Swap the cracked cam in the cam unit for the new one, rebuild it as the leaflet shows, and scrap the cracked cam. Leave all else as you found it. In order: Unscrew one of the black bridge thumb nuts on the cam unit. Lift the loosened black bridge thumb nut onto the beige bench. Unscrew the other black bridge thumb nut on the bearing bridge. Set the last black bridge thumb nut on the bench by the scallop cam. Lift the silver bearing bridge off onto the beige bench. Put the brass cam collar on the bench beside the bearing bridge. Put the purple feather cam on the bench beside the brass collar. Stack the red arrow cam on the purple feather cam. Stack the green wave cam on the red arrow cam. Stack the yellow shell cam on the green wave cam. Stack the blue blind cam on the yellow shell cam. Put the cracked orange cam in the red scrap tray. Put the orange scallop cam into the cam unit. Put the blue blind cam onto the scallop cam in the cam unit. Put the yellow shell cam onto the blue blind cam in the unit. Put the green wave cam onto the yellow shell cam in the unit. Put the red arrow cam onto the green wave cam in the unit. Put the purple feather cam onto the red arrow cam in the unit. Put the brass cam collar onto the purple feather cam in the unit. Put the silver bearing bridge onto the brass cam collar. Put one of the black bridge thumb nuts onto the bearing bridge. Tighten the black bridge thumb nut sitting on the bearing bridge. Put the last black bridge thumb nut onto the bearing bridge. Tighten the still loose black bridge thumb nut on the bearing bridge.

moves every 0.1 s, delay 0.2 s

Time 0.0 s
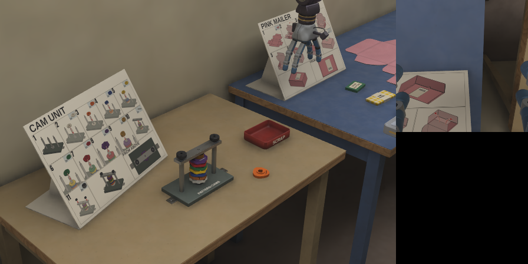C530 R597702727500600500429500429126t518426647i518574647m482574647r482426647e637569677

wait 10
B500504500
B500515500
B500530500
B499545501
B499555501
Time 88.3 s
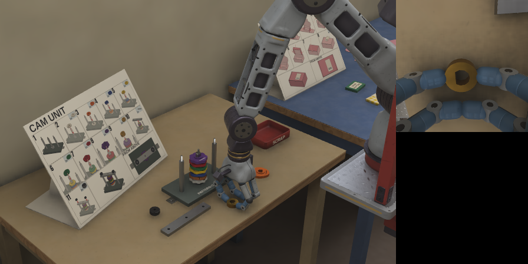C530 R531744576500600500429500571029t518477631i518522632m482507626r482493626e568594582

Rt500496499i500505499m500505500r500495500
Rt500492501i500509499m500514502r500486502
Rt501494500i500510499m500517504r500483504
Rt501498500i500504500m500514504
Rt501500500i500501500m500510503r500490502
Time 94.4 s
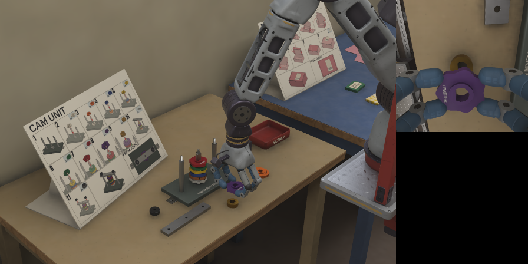C530 R529732574500600500429500571034t519475630i518524630m482523630r482476630e576587582

R500501499
R497509498
R496516496
R496520497
R498519498
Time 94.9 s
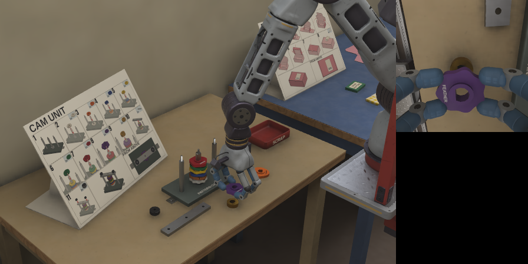C530 R528736573500600500429500571034t519475630i518524630m482523630r482476630e573589581

R498515499
R499509499t500502499i500495498m500496499r500506498
R499504500500500500500t500501500i500498500m500499500r500502500
Rt500499500i500501500m500501500r500499500
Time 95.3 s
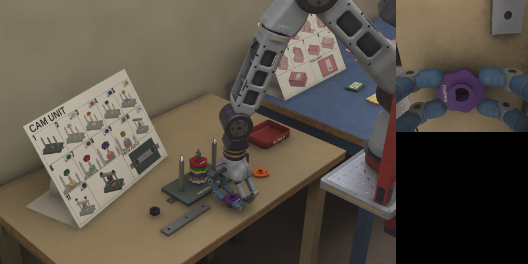C530 R527741573500600500429500571034t519475630i518525630m482523630r482476630e569593580

hold
Rt500499500i500501500r500499500
Rt500499500m500501500r500499500
Rt500497500i500503500m500503500r500497500
Rt500496500i500504500m500504500r500496500
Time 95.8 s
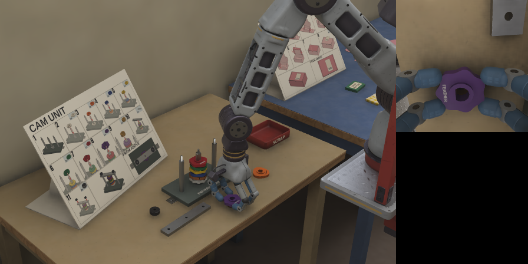C530 R527741573500600500429500571038t519473630i518527631m482525630r482474630e568594580

hold
Rt500499500m500503500
hold
hold
Rm500501500r500499500
